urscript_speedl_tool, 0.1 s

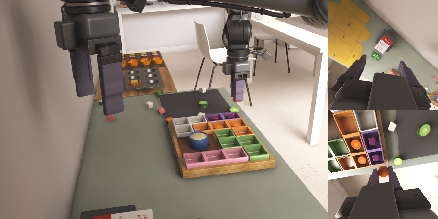R 214 417 1004, 0 100 0, -11 0 99, 29. L -113 180 463, -3 100 -6, -57 3 82, 94. Base. Camera 517, -3 41 91, 100 7 0

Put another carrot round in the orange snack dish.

speedl(in_tool([0.049, -0.224, 0.005, 0.00, 0.00, 0.00]), a=5) # right
rq_move(183) # right
speedl(in_tool([0.000, 0.000, 0.000, 0.00, 0.00, 0.00]), a=5) # left
rq_move(0) # left
set_base([0.000, 0.000, 0.00])
